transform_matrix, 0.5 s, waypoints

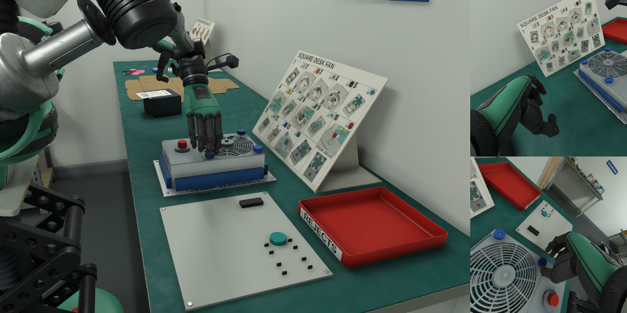R 482 -85 103, 1 1 -100, 4 -100 -1, 33, tips 15 28 124, 21 78 126, 3 73 128, -12 67 122, -28 69 109. L 466 244 170, -3 -30 -95, -100 10 0, 31, tips 16 -15 107, 16 -78 107, 6 -43 74, -10 -40 66, -22 -39 59. Base. Camera 288 -856 433, 29 86 -42, 95 -31 2
right matrix: 0.999 0.038 0.007 0.482 0.037 -0.999 0.009 -0.085 0.007 -0.009 -1.000 0.103; gripper: 0.033; thumb: 0.015 0.028 0.124; index: 0.021 0.078 0.126; middle: 0.003 0.073 0.128; ring: -0.012 0.067 0.122; little: -0.028 0.069 0.109
left matrix: -0.090 -0.995 -0.032 0.466 -0.948 0.096 -0.302 0.244 0.304 0.003 -0.953 0.170; gripper: 0.031; thumb: 0.016 -0.015 0.107; index: 0.016 -0.078 0.107; middle: 0.006 -0.043 0.074; ring: -0.010 -0.040 0.066; little: -0.022 -0.039 0.059
base: 0.000 0.000 0.000

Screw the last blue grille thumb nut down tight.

right matrix: 0.999 0.037 0.005 0.481 0.037 -0.999 0.009 -0.086 0.005 -0.008 -1.000 0.106; gripper: 0.024; thumb: 0.015 0.027 0.124; index: 0.021 0.066 0.125; middle: 0.004 0.067 0.126
left matrix: -0.090 -0.995 -0.032 0.465 -0.948 0.096 -0.303 0.244 0.304 0.003 -0.953 0.170; gripper: 0.030; thumb: 0.015 -0.015 0.107; little: -0.021 -0.039 0.060
base: 0.000 0.000 0.001
